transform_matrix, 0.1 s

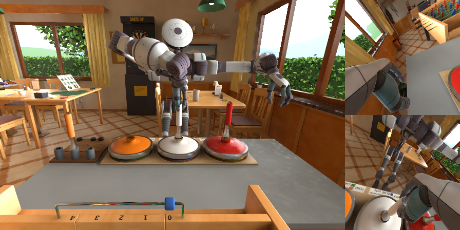R 683 2 282, 1 -1 -100, -95 32 -1, 23, tips 20 37 153, 30 83 155, 5 78 154. L 623 572 302, -1 0 -100, -94 -34 1, 50, tips 22 -23 153, 30 -93 154, 6 -93 154. Base. Camera 1563 -43 505, -96 1 -29, 1 100 1
right matrix: -0.323 -0.946 0.006 0.683 -0.946 0.323 -0.009 0.002 0.007 -0.009 -1.000 0.282; gripper: 0.023; thumb: 0.020 0.037 0.153; index: 0.030 0.083 0.155; middle: 0.005 0.078 0.154
left matrix: 0.342 -0.940 -0.007 0.623 -0.940 -0.342 0.004 0.572 -0.006 0.005 -1.000 0.302; gripper: 0.050; thumb: 0.022 -0.023 0.153; index: 0.030 -0.093 0.154; middle: 0.006 -0.093 0.154
base: 0.000 0.000 0.000

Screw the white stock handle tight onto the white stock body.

right matrix: -0.749 -0.662 0.001 0.683 -0.662 0.749 0.000 -0.002 -0.001 0.000 -1.000 0.282; gripper: 0.008; thumb: 0.025 0.048 0.150; index: 0.030 0.072 0.152; middle: 0.006 0.075 0.153
left matrix: 0.342 -0.940 -0.008 0.623 -0.940 -0.342 0.005 0.571 -0.008 0.005 -1.000 0.302; index: 0.030 -0.094 0.154; middle: 0.006 -0.094 0.154
